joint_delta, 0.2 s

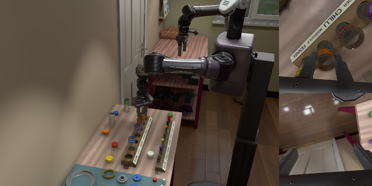R joints 162 57 -146 118 -85 33 135, 398 -321 366, 0 0 -100, 0 100 0, 110. L joints 97 31 -120 94 -63 3 114, 487 154 96, 0 0 -100, 62 78 0, 35. Torso joints 869. Base. Camera -45 1392 912, 36 -82 -44, -91 -41 1

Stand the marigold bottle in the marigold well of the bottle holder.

R500500500501500500500500 L497501499502503496500466 B500500500
